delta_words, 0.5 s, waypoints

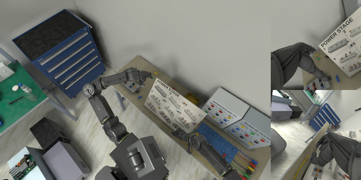R 220 1114 205, -5 100 7, -80 -8 59, 9, tips 14 24 90, 14 55 92, 6 37 62, -9 34 55, -18 33 50. L 15 898 545, 0 100 0, -72 0 -70, 81, tips 13 10 103, 18 -89 104, 3 -90 105, -11 -90 102, -24 -88 86. Base. Camera 1211, -6 88 47, 100 7 0

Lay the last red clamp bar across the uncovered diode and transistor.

R away 1 tipaway 0 close 1t500500500i500499500m500500500r500500499l500500500 L down 1 away 1 tipaway 0 B504445507
